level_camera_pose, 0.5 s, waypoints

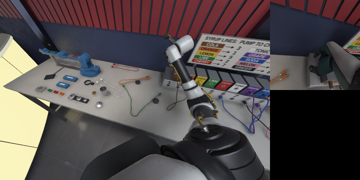R 252 365 606, -24 93 28, 61 -8 79, 16, tips 14 25 124, 15 69 125, 7 43 74, -10 40 66, -21 39 59. Base. Head -25 48. Camera 599, 1 77 64, 100 -1 0
R563591401476593528561492579016t500500500i500500500m500500500r500500500l500500500 B500500500 E500500

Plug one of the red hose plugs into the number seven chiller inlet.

R564591401476593528561492578016 B545557553
